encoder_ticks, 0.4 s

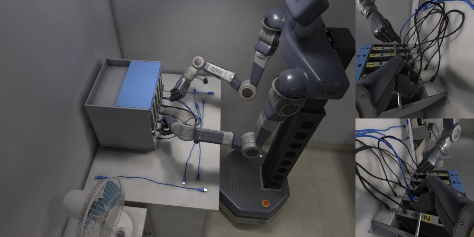R joints -45 24 62 90 33 -79 -126, 555 -92 148, 71 7 -70, -4 100 5, 2, tips 14 34 124, 16 59 126, 7 44 67, -10 42 59, -22 41 54. L joints 10 18 -9 81 47 -63 -114, 580 113 116, 70 -2 -72, 0 100 -2, 8, tips 15 -30 124, 15 -63 125, 6 -44 74, -10 -40 66, -21 -39 60. Torso joints 631. Base. Camera 391 948 1234, 8 -63 -77, -99 -11 -2
1540,2323,2750,3069,2421,1151,609,2,14,34,124,16,59,126,7,44,67,-10,42,59,-22,41,54,2157,2250,1950,2969,2585,1333,748,8,15,-30,124,15,-63,125,6,-44,74,-10,-40,66,-21,-39,60,631,0,0,2048

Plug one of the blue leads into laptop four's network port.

1540,2323,2750,3069,2421,1151,609,0,14,40,123,17,53,124,7,44,66,-10,41,59,-21,40,53,2157,2250,1950,2969,2585,1333,748,3,14,-34,124,16,-59,125,6,-44,74,-10,-40,66,-21,-39,60,631,0,0,2048
